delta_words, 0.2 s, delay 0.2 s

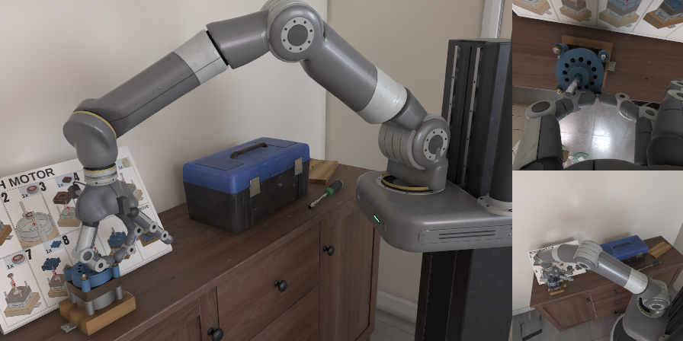R -301 442 785, 0 100 0, 58 0 82, 5, tips 0 -16 158, 30 121 160, 0 12 160, -30 120 161. Base. Camera 555, -1 31 95, 100 3 0

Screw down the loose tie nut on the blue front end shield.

R right 0 ccw 7 open 2t500500500i500502498m500501500r500503497 B500500500
